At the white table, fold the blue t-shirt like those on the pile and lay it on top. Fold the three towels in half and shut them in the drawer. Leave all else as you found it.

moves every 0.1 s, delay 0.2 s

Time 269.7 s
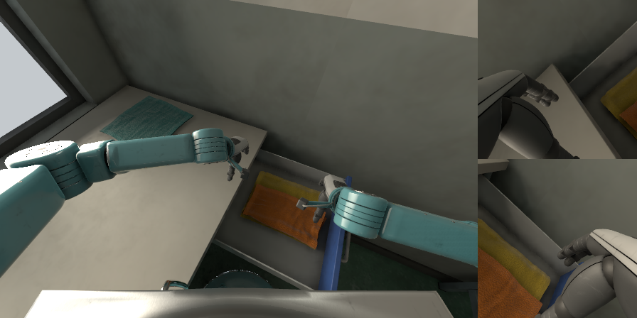C555 R559627301500600500542500591096t515487623i521606624m504606626e618580253 L498624333501600501457501410096t515512623i521398625m504394626e416571292 E500555

R492497514 L461500529500501500500e479489494
R491498513 L461501529500502500500e482489495
R491498513 L460501528500502500500e484489495
R492498513 L460502527
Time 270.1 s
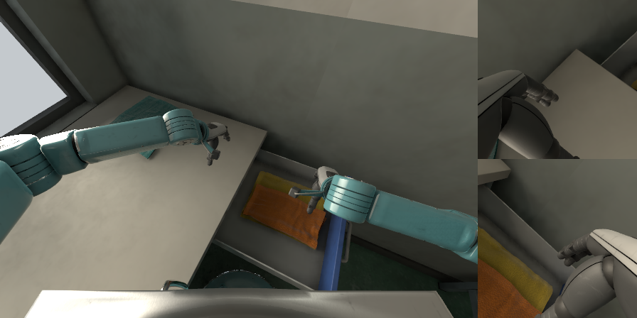C555 R556625307500600500542500591096t515488623i521606624m504606626e614582257 L481623346501600502455502411096t515512623i521398625m504394626e405565290 E500555

R492498514 L459502527500502500500
R491499513 L459503526499502500500
R491500513 L458503525499502501500
R492500513 L457503525
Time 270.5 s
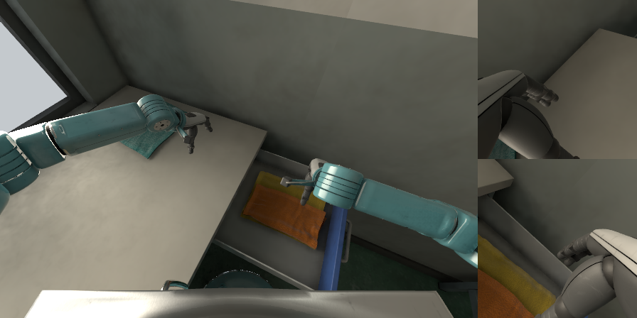C555 R552625313500600500542500591096t515488623i521606624m504606626e609584262 L464624358501600502453502412096t515512623i521398625m504394626e400561288 E500555

R492500513 L456505524500502501500
R491500512 L456507523
R491500511 L458510521499502501500
R493500510 L462513518
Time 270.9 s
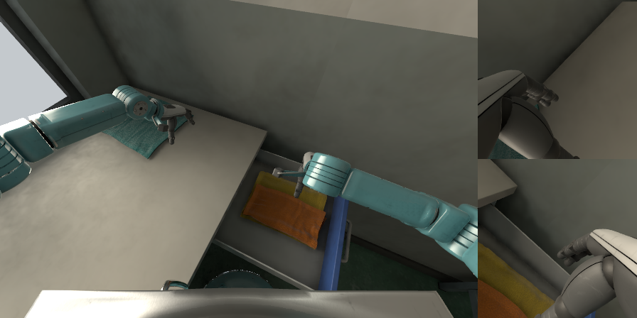C555 R548625318500600500542500591096t515488623i521606624m504606626e605585266 L446625369501600501450501413096t515512623i521398625m504394626e398560288 E500555

R495500507 L473516512
R497500504 L484518507
R499500502 L493511503
L498504501
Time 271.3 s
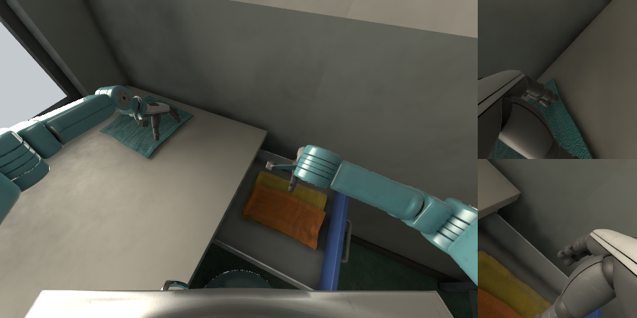C555 R545625323500600500542500591096t515488623i521606624m504606626e601586269 L430631376500600499449500414096t515512623i521398625m504394626e404563290 E500555

hold
hold
hold
L500501500
L500502500
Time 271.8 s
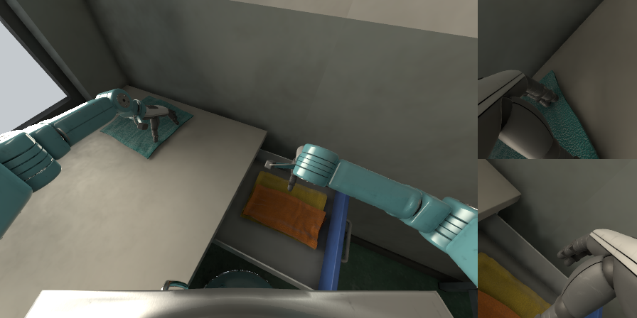C555 R545625323500600500542500591096t515488623i521606624m504606626e601586269 L428634377500600500449500414096t515512623i521398625m504394626e406564290 E500555

L500503500
L500503500
L500503500
L500503500
